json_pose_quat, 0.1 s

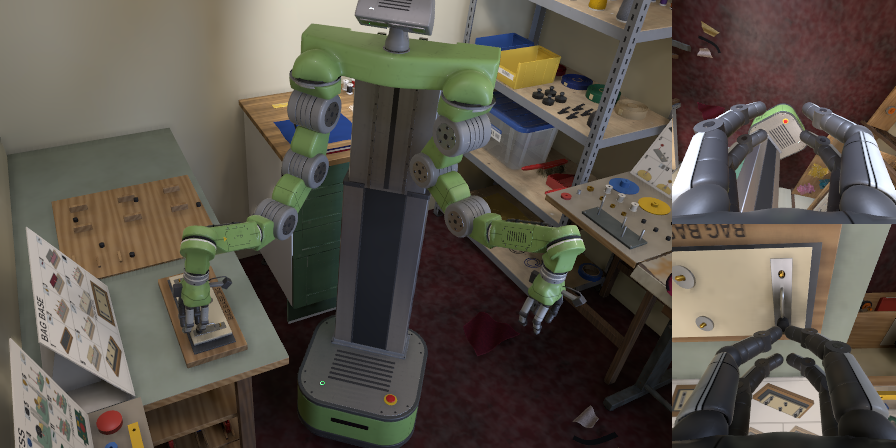R 557 -376 906, 11 -13 -99, 77 64 0, 2, tips 18 -9 147, 18 9 147, -18 10 147, -18 -9 147. L 326 472 945, 0 0 -100, 85 -52 0, 40, tips 18 28 147, 18 -28 146, -18 -28 146, -18 28 146. Base. Camera 1499 196 2031, -78 -17 -60, -25 97 4
{"right": {"position": [0.557, -0.376, 0.906], "rotation": [0.079, 0.421, 0.903, -0.035], "gripper": 0.002, "thumb": [0.018, -0.009, 0.147], "index": [0.018, 0.009, 0.147], "middle": [-0.018, 0.010, 0.147], "ring": [-0.018, -0.009, 0.147]}, "left": {"position": [0.326, 0.472, 0.945], "rotation": [0.001, 0.873, 0.488, 0.002], "gripper": 0.040, "thumb": [0.018, 0.028, 0.147], "index": [0.018, -0.028, 0.146], "middle": [-0.018, -0.028, 0.146], "ring": [-0.018, 0.028, 0.146]}, "base": [0.000, 0.000, 0.000]}

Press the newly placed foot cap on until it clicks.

{"right": {"position": [0.557, -0.376, 0.905], "gripper": 0.000, "thumb": [0.018, -0.004, 0.147], "index": [0.018, 0.005, 0.147], "middle": [-0.018, 0.005, 0.147], "ring": [-0.018, -0.004, 0.147]}}
